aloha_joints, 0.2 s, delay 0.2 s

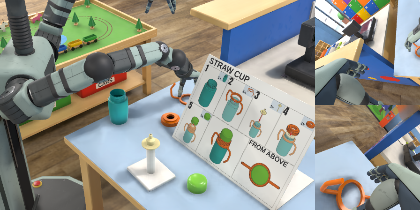R joints 121 6 55 62 32 -30 -54, 630 17 48, -3 5 -100, 73 69 1, 81, tips 13 -9 103, 18 88 104, 3 88 105, -11 88 102. L joints 158 22 52 73 75 -35 -44, 523 207 279, 0 0 -100, -100 0 0, 81, tips 13 10 103, 18 -89 104, 3 -89 105, -11 -90 102. Torso joints 571. Base. Camera 504 -1314 902, 1 82 -57, 100 -1 0
[2.761, 0.385, 0.903, 1.271, 1.300, -0.606, -0.773, 1.00, 0.013, 0.010, 0.103, 0.018, -0.089, 0.104, 0.003, -0.089, 0.105, -0.011, -0.090, 0.102, 2.104, 0.110, 0.956, 1.083, 0.566, -0.520, -0.950, 1.00, 0.013, -0.009, 0.103, 0.018, 0.088, 0.104, 0.003, 0.088, 0.105, -0.011, 0.088, 0.102, 0.571, 0.000, 0.000, 0.000]

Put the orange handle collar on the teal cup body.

[2.763, 0.384, 0.902, 1.268, 1.302, -0.608, -0.774, 1.00, 0.013, 0.010, 0.103, 0.018, -0.089, 0.104, 0.003, -0.089, 0.105, -0.011, -0.090, 0.102, 2.045, 0.121, 0.973, 1.103, 0.564, -0.458, -0.979, 1.00, 0.013, -0.009, 0.103, 0.018, 0.087, 0.105, 0.003, 0.087, 0.105, -0.011, 0.088, 0.102, 0.570, 0.000, 0.000, 0.000]
